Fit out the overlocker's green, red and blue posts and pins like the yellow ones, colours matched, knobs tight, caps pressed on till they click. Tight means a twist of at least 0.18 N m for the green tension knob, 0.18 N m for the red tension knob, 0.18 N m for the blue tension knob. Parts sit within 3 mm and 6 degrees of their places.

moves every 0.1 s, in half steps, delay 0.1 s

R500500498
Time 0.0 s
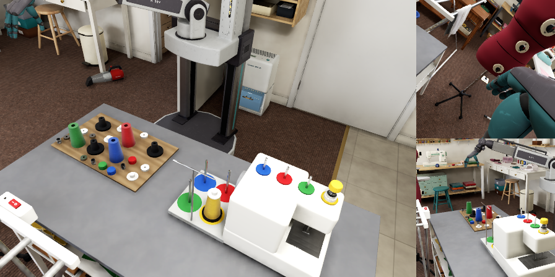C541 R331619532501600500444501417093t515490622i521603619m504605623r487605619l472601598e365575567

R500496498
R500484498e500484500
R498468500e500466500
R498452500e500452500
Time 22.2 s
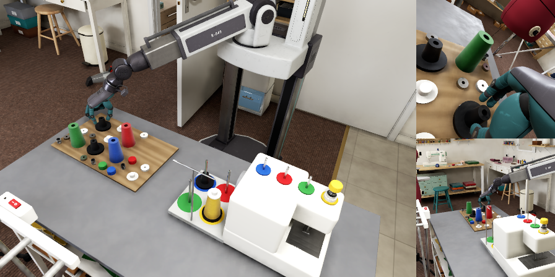C541 R401689490500600499409500458036t515523622i524574623m506574623r491531578l482532570e446631514

Rt500500501i500499500m500499500r500501500
Rt500505500i500495500m500495500r500500499
hold
Rt500505500i500495500m500495500
Rt500505500i500495500m500495500
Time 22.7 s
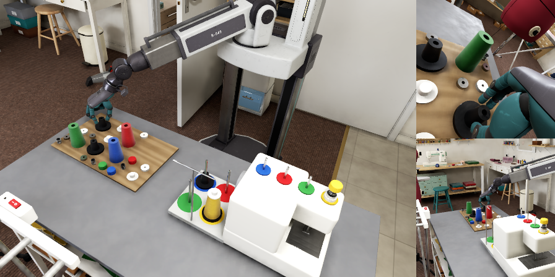C541 R401689490500600499409500458028t515526622i524569623m506569623r491532578l482532570e446631514

Ri500495500m500495500
Rt500504500i500495500m500495500
Rt500505500i500495500m500495500
Rt499500500i500499500m500497500
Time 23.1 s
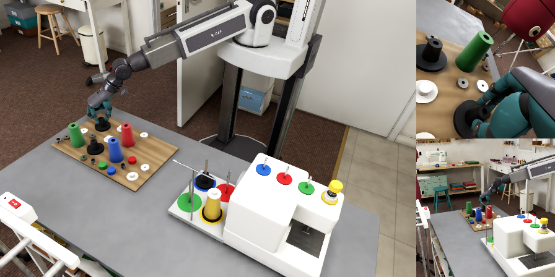C541 R401689490500600499409500458020t515529622i524565623m506564623r491532578l482532570e446631514

Rt500505498i500498500m500498499l501500500
Rt501510496i499496499m500496498r500499496l501500497
Rt502514495i499494499m500495497l502499496
R500498498r500499496
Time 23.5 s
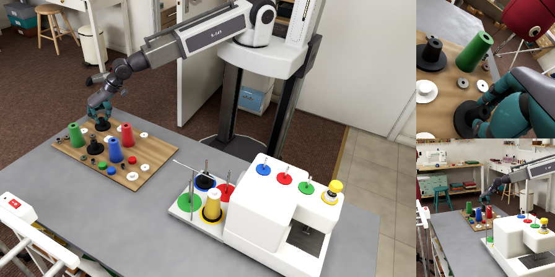C541 R401689490500600499409500458018t515531622i524564623m506564623r491531576l482532568e446631514

R500494498t501512496i499493498m500493497r500499496l502500496
R500488498r500499496l501500496
R498484498m500493498r500499496l501499496
R498480500r500499496l501499496
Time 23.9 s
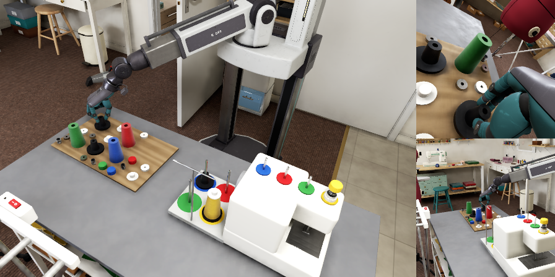C541 R401687490500600499409500458017t515531622i524563623m506563623r492530572l483531563e446629514

R500476500r500499496l501500496
R500476498
R500486498r500499496l500500498
hold
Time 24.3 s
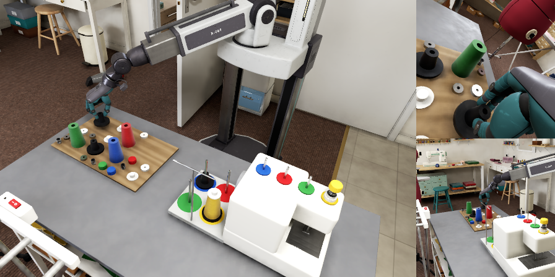C541 R401683490500600499409500458017t515531622i524563623m506563623r492529569l484531559e446626514

Rr500500496l500500499
hold
R500496498
R508474488502496500500r500500497
R518452474502490500500
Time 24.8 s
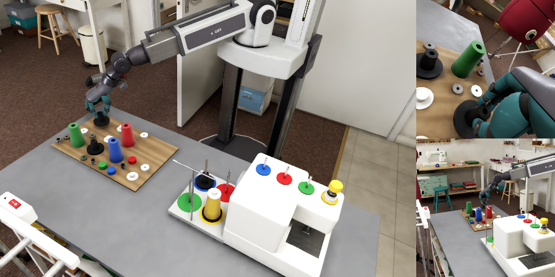C541 R401680489500600500410500457017t515531622i524563623m506563623r492529565l483531557e447624514

R532438454500484500500
R546438437500480500500
R556440425500478500500
R561446420500480500500
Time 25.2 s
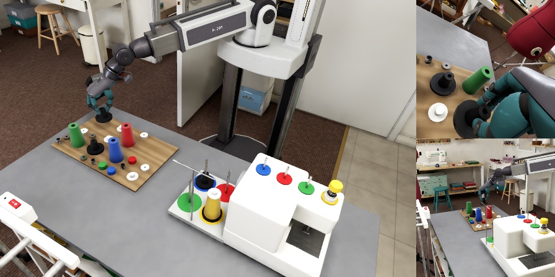C541 R409669479500600501415500447017t515531622i524563623m506563623r492528565l483531557e451615509

R565452419498480498500
R569458420498478498500
R576464425500478500500
R583470428500478500500
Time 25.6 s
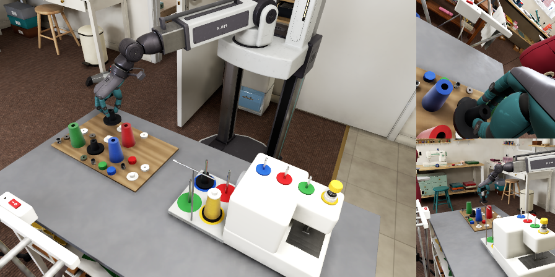C541 R425658461499600500426500433017t515531622i524563623m506563623r492528565l483531557e464605496

R587474431500478498500
R590478435498480498500
R594484436498480498500
R597486440500478498500
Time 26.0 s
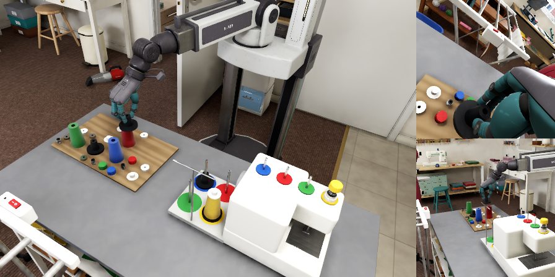C541 R444653447499600500437499423017t515531622i524563623m506563623r492528565l483531557e477601488

R597488442500478498500
R598490444498478498500
R598492446498478498500
R598494448500480500500
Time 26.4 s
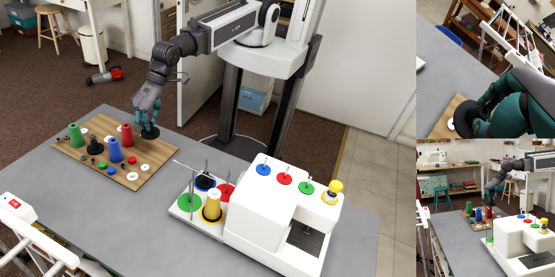C541 R465651435499600500450499413017t515531622i524563623m506563623r492528565l483531557e492599480

R600496447500480500500
R600498447500478498500
R599498450500478498500
R597498450500480498500
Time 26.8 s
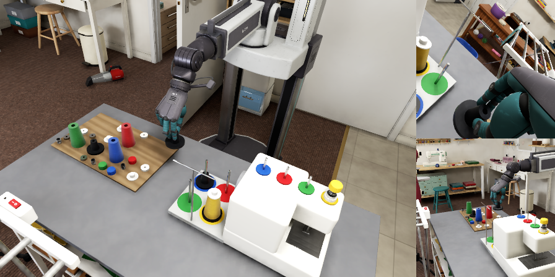C541 R487650424498600500464500407017t515531622i524563623m506563623r492528565l483531557e506598473

R595500452500480498500
R591502453498480498500
R589504455498480498500
R586506456500482498500
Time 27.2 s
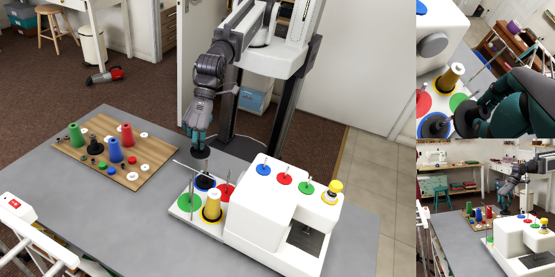C541 R507650415498600500477499403017t515531622i524563623m506563623r492528565l483531557e519598466

R582512457500488498500
R576516460
R560524471
R539526481t502512497i499494499m499493497
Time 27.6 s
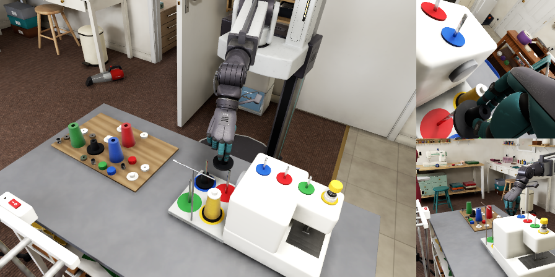C541 R523654407499600500482500402017t515531622i524563623m506563623r492528565l483531557e530601459

R519518491
hold
hold
hold
hold
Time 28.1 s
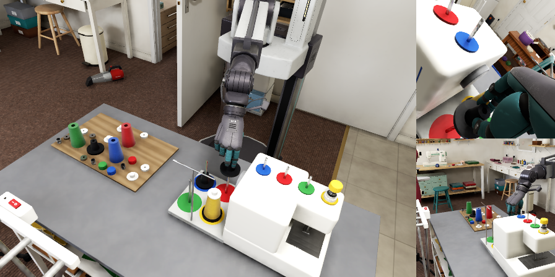C541 R526656405499600499482499402017t516532622i524564623m505562622r492528565l483531557e532603458

R496502501
R494506503
R496510503
R496514501t501511496i499492498
R498518498
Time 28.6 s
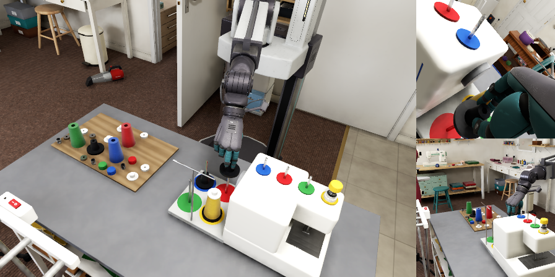C541 R525658406499600499482499402017t516531622i524564623m505562622r492528565l483531557e532605458

R498522500
R498534500
R496546501
R498552500
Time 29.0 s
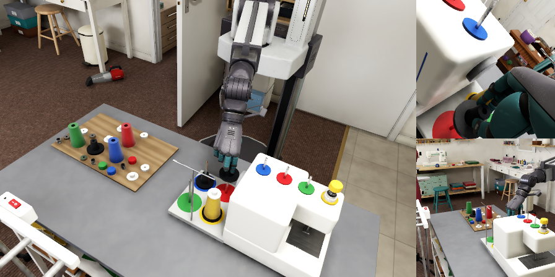C541 R525665406499600499482499402017t516531622i524563623m505562622r492528565l483531557e532611458

R498554500
R498556500
R498556500t500512496m501495498
R498552500
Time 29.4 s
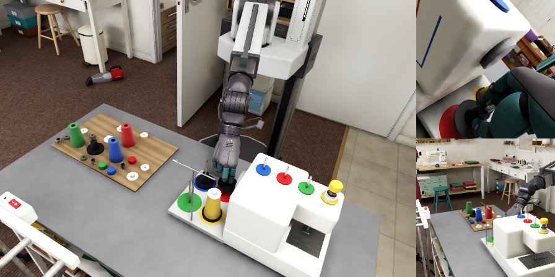C541 R526677406499600499482499402017t516531622i524563623m506562622r492528565l483531557e532620457

R498546500
R498534500
R498522500t501508497i498495499m500497499
R498510500
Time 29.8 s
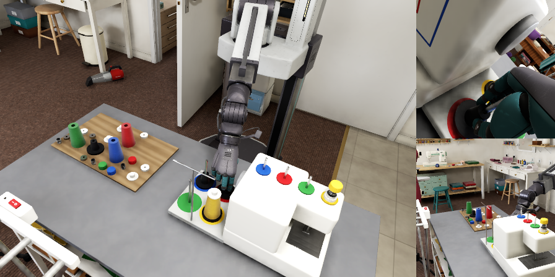C541 R526685406499600499482499402017t515531622i524563623m506562622r492528565l483531557e532627457

hold
Rt502509498
hold
Rt501506498i499496499m500498499r500501499
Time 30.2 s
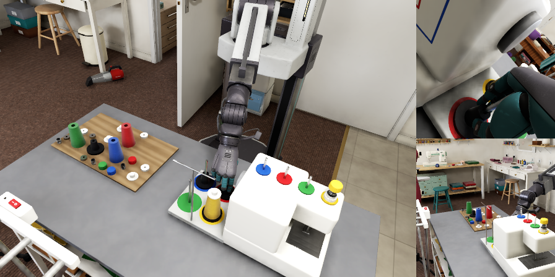C541 R526685406499600499482499402017t516531622i524564623m506562622r492528565l483531557e532627457

Rt500502499i500499500m500499500r500500499
R498502500500498500500t499500500i500501500m500501500r500499500l499500500
Rt500499500r500499500l500500499
R498498500i500501500m500501500l501500500
R498478498t500499500m500501500l501500500
R498456500t500497500i500503500m500503500r500501500
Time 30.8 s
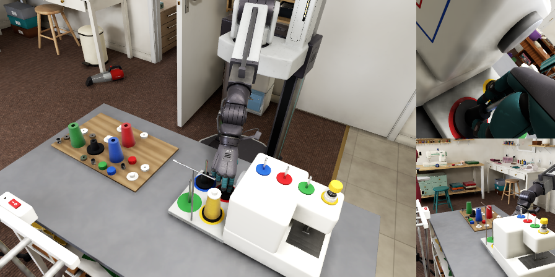C541 R526685406499600499483499401021t515529622i524566623m506564623r492528565l483530556e532626457

R498444500500502500500t500494500i500506500m500508500r500500503l500500505
R498440500t500491500i500509500m500511500r499502506
R496440499t500490500i500510500m500510500r499502506l499501509
R496442499t500493500m500507500r499501505l500501506
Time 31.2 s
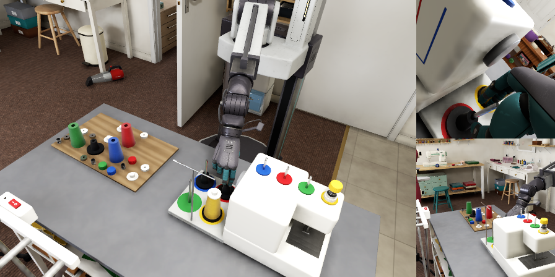C541 R526673406499600499482499402036t515522622i524573623m506573623r492529569l483530560e532616458

R488448500500502498500r500500505
R473452499500506498500r500501504l500501502
R443462502500516500500r500501503l500501502
R414474509500524500500r500502503l500501505
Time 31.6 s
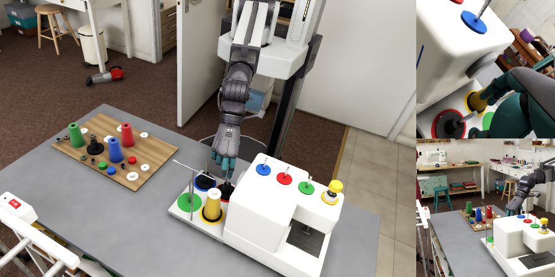C541 R522662406500600499479499402046t515517622i524578623m506578623r492530576l482531566e529607458

R398484520500528500500r500501502
R394490529500530500500
R395494535500532500500
R393500540500532500500
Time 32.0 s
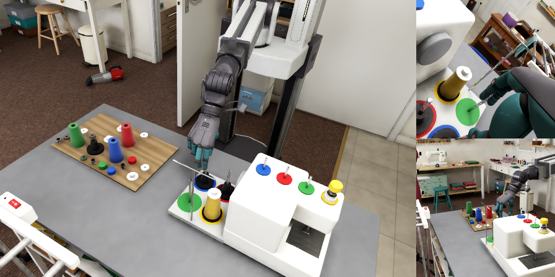C541 R501659410500600499459499409047t515517622i524578623m506578623r492532578l482532570e516605462

R394504544502532500500
R397506547502530502500
R397508549500530502500
R399510551500532502500
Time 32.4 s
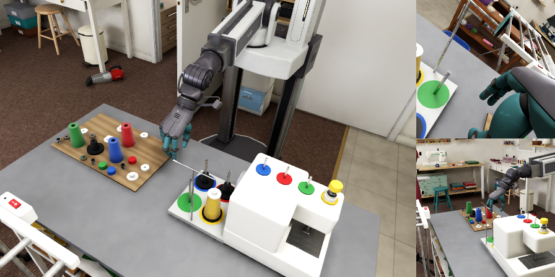C541 R480659420500600500440500420047t515517622i524578623m506578623r492532578l482532570e503606467

R399510551500532500500
R399512551500532500500
R400512553502530502500
R400512553502530502500
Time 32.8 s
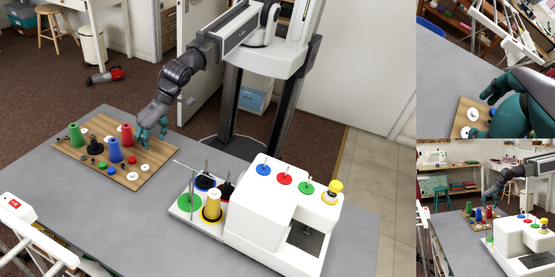C541 R459661431500600499423500436047t515517622i524578623m506578623r492532578l482532570e490607472

R401514550500532500500
R403516548500532500500
R407518545500530502500
R409520545502528502500
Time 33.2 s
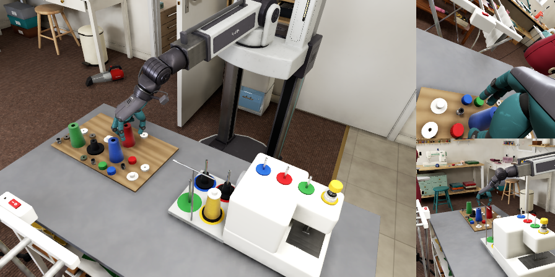C541 R439664441501600499411500454047t515517622i524578623m506578623r492532578l482532570e476610476

R410524543502526502500
R413526538500526502500
R417530535500518502500
R420534531500510500500
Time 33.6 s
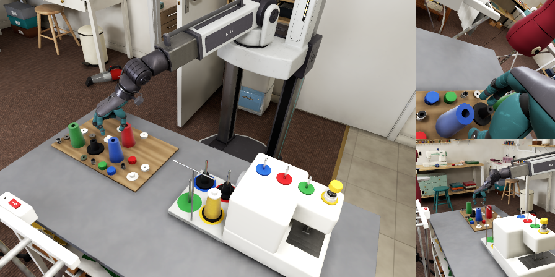C541 R420668450500600500404500472047t515517622i524578623m506578623r492532578l482532570e462615478

R427540525
R436546520
R449546511
R464540504
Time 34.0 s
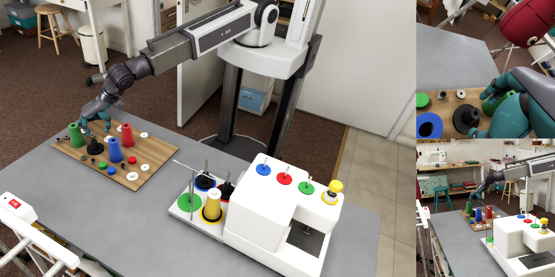C541 R407676455501600499403501474047t515517622i524578623m506578623r492532578l482532570e452620480

R482524501
R494508499
hold
hold
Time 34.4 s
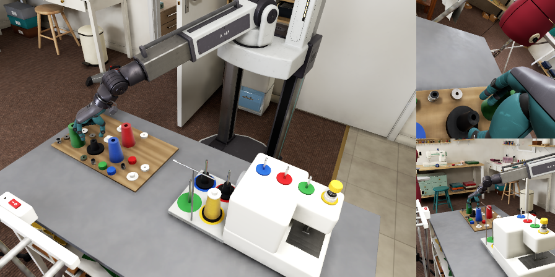C541 R403681455500600500403500474047t515517622i524578623m506578623r492532578l482532570e448625480

hold
R500510500t500501500i499498500m500499500
R500522498i499499500
R500526498t500505499i499497500m500498500r500499498
R500524498t500501500i500498500m500499500r500500499
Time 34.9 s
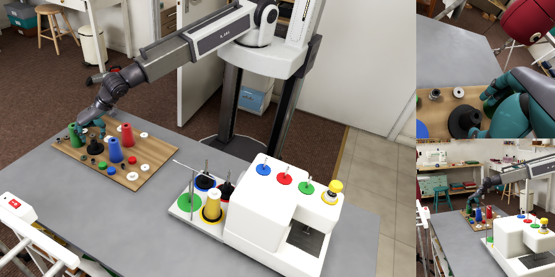C541 R403685455500600500403500474044t515518622i523577623m506577623r492531578l482532570e448628480

R500522500
R500520500t500504500i500496500m500497500r500500499
R500512500t499500500i500499500m500499500r499500500
Rt500501500i500499500
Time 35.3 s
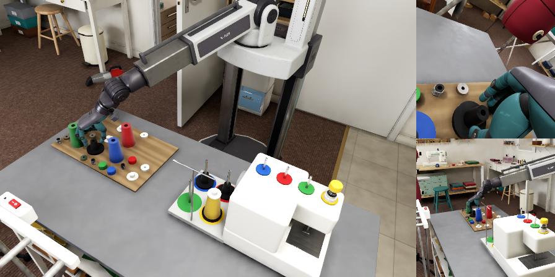C541 R403689455500600500403500474038t515521622i523573623m506575623r491532578l482532570e448631480

Ri500501500m500499500
Rm500499500r500500499
Rt500501500i500496500
Rt500505500i500493500m500496500
Ri500493500
Rt500504500i500493500m500496500
Rt500504500i500493499m500496500
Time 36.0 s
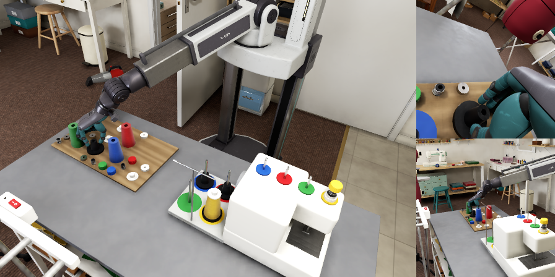C541 R403689455500600500403500474030t515524622i523567623m506571623r491532578l482532570e448631480

Rt500504500i500493499m500496500
Rt500504500i500495499m500496500
Rt500499500i500502500m500496500
Rt500499500m500496500
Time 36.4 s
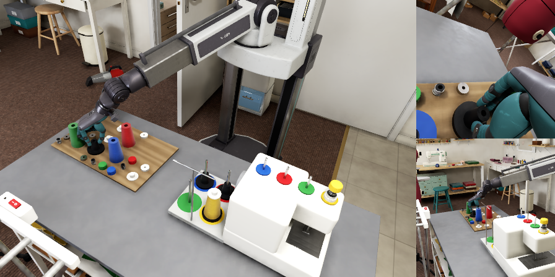C541 R403689455500600500403500474022t515527622i524562623m506566623r491532578l482532570e448631480

Rm500496500
Rm500496500
Ri500502500m500496500
Rm500496500
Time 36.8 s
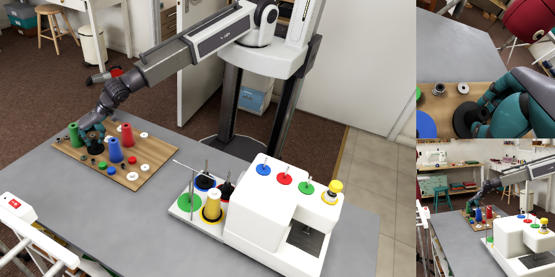C541 R403689455500600500403500474022t515526622i523564623m506561623r491532578l482532570e448631480

Rm500496500
Ri500502500m500498500
Rt500507499i500499500m500499499
Rt501508498r501499496l501500497
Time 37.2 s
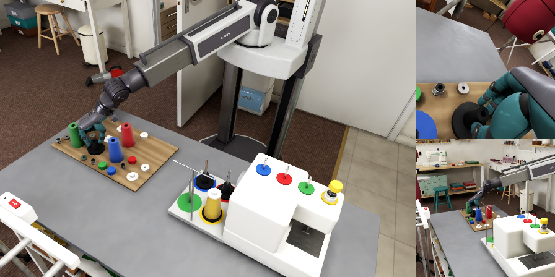C541 R403689455500600500403500474022t515525622i523566623m506559623r491532578l482532570e448631480

R500496498m500499499l501499496
R500488498t500505499i500498500m500496499r500499496
R498482500r500499496l501499496
R498480500t499504499m500494498r500499496
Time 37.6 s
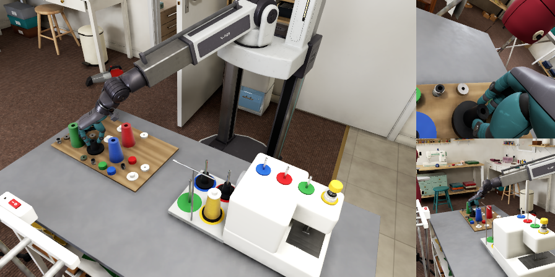C541 R403687455500600500403500474018t516530622i524565623m506560623r492531575l483531566e448629480

R500478500t499506498i500498499r500499496l501500497
R500476500t500507498r500499496l501500497
R500484500t500508498i500497499m500494497r500499496l501500497
Rr500499496l501500497
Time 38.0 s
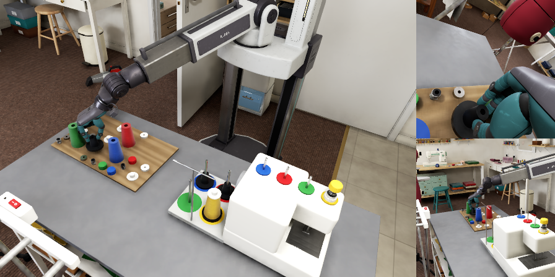C541 R403682455500600500403500474017t515530622i524564622m506559623r492529570l483531561e448626480

Rr500499496
hold
R500496498i499498500m499494498r500500497l500500499
R501472492500494500500
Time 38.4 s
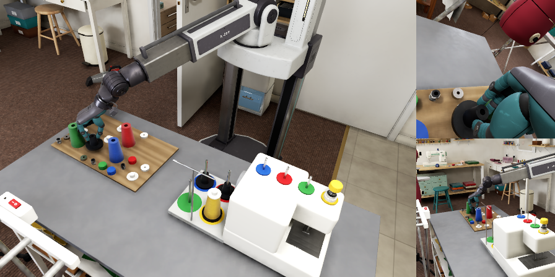C541 R403682455500600500403500474017t515529622i524563622m507559622r492528567l483531559e448626480

R503444481500488500500
R507422462500484500500
R514414443500480500500r500501498
R526418430500478500500
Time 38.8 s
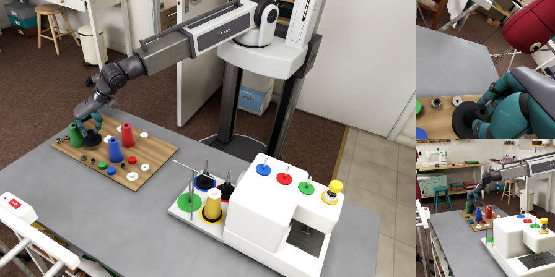C541 R404672451500600500406500467017t515529622i523564623m506558623r492528566l483531558e448617479

R539428426500476500500t500510497i500497499m500493497r500500498l501500500
R562446426500476500500t500511497i500496499m500492497
R579460431500478500500r499500498
R590472437500478498500
